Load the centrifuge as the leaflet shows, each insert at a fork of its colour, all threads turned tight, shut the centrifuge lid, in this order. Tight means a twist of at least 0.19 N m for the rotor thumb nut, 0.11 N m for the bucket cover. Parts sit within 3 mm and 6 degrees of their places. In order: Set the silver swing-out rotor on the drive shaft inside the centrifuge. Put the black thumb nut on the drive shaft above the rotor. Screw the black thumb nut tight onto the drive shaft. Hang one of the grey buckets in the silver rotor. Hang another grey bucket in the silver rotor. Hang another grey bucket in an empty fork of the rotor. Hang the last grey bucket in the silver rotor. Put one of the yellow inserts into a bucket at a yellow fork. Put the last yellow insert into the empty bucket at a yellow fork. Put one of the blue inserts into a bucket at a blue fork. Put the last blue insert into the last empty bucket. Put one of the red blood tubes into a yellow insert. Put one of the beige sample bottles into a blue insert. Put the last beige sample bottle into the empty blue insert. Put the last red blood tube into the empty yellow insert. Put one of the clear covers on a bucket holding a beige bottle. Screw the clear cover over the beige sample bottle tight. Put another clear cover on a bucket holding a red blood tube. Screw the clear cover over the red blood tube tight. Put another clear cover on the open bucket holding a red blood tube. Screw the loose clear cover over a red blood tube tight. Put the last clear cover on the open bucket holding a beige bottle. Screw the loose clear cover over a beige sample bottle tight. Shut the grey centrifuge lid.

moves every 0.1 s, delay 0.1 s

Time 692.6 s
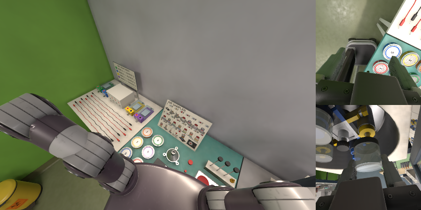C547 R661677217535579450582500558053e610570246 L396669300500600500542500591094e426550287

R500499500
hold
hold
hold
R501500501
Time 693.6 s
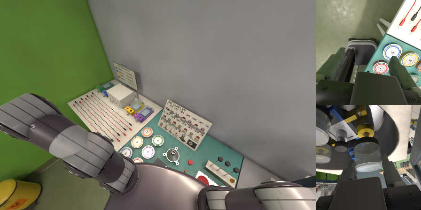C547 R662677216536579450582500558053e610570246 L396669300500600500542500591094e427550287

R502513498
R503515498500500499500
R502515499
R501512500
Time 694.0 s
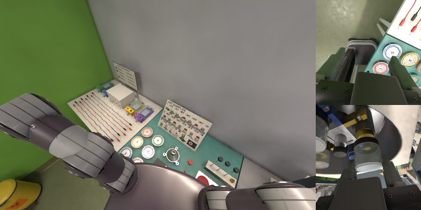C547 R663683216536579450582500558053e613575246 L396669300500600500542500591094e427550287

R500511500
R500511500
R500509501
R499507501
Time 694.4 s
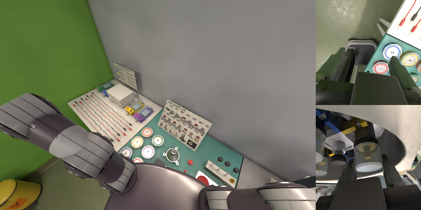C547 R664689215536579450582499558053e615580245 L396669300500600500542500591094e427550287

R499504500
hold
hold
R500499500499500500500
